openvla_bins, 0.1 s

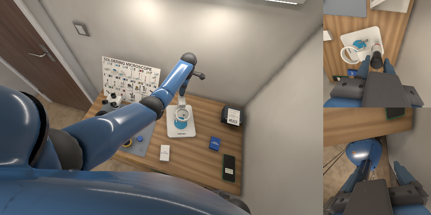R 244 439 663, 1 47 88, 95 25 -15, 94. L 129 -107 890, 0 52 85, 38 -79 48, 41. Base. Camera 941, 0 -52 -86

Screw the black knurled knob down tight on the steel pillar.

128 128 128 128 128 128 255 128 128 128 128 128 128 59 128 128 128
